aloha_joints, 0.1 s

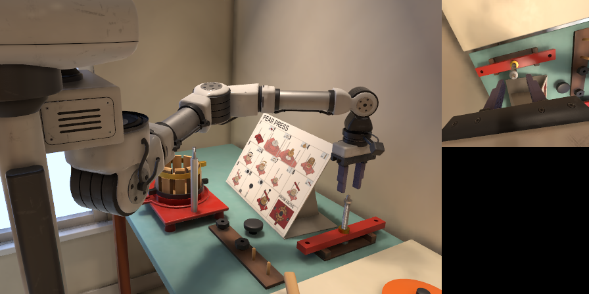R joints -38 101 92 75 79 91 56, 849 6 945, 0 1 -100, -100 5 0, 44. Torso joints 609. Base. Camera 106 -592 1349, 48 82 -32, 87 -50 2
[-0.671, 1.763, 1.608, 1.317, 1.386, 1.585, 0.975, 0.40, 0.609, 0.000, 0.000, 0.000]

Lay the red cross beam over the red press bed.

[-0.672, 1.757, 1.612, 1.318, 1.395, 1.574, 0.975, 0.40, 0.609, 0.000, 0.000, 0.000]
